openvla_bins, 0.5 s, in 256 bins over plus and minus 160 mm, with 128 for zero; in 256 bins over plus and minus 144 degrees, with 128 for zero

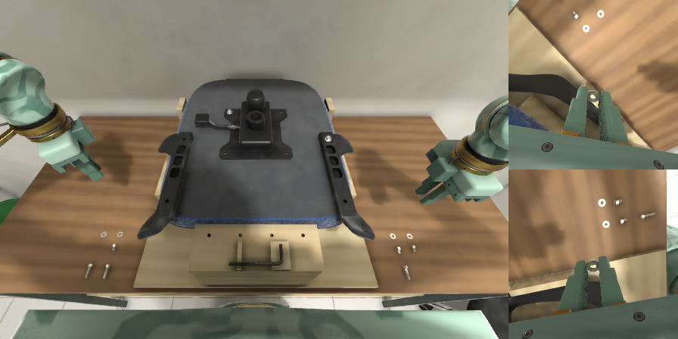R 380 57 466, 0 59 81, -1 81 -59, 15. L -346 3 455, 1 59 81, -59 -65 48, 15. Base. Head 0 54. Camera 1388, 0 -58 -81

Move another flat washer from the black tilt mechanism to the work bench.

135 175 200 128 128 128 0 104 197 198 128 120 117 0 128 128 128 128 128
